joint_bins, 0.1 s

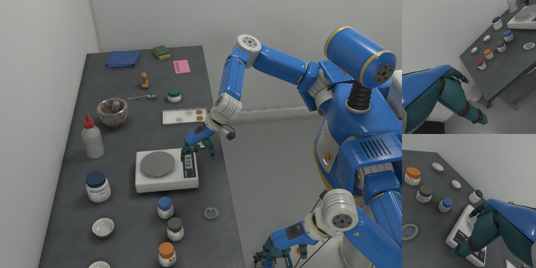R joints 106 42 -83 99 74 -77 83, 586 31 172, 0 1 -100, 100 1 0, 60, tips 15 -5 124, 16 97 125, 6 44 75. L joints -7 78 52 114 87 -100 14, 393 484 234, -1 -3 -100, -100 0 1, 60, tips 15 5 125, 16 -97 126, 6 -44 74. Torso joints 567. Base. Camera 615 1101 1176, -3 -77 -64, -100 7 -3

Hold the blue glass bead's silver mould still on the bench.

125 129 129 132 124 134 131 115 128 131 128 128 124 128 128 128 128 131 127 118 130 133 135 135 120 128 125 128 128 131 128 128 128 128 128 128 128 128
